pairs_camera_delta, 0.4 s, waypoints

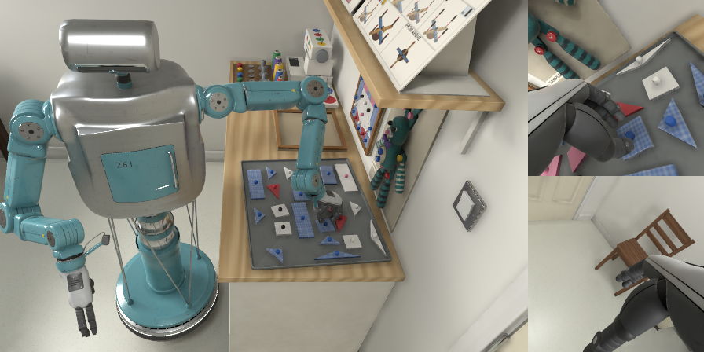R -454 353 971, -6 74 67, 32 65 -69, 96, tips 15 -12 123, 21 106 124, 4 106 125. L 214 144 1255, -6 74 67, -91 23 -34, 27, tips 15 -26 124, 24 -68 125, 6 -68 125. Base. Camera 986, 6 -74 -67

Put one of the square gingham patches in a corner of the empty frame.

L: position x=-1 y=+18 z=+18 rotation rx=+0.4 ry=-0.1 rz=+0.2 grip=+1 thumb thumb_x=+0 thumb_y=+0 thumb_z=+0 index index_x=+0 index_y=+0 index_z=+0 middle middle_x=+0 middle_y=-1 middle_z=+0 | base forward=+0 left=+0 turn_left=+0.0
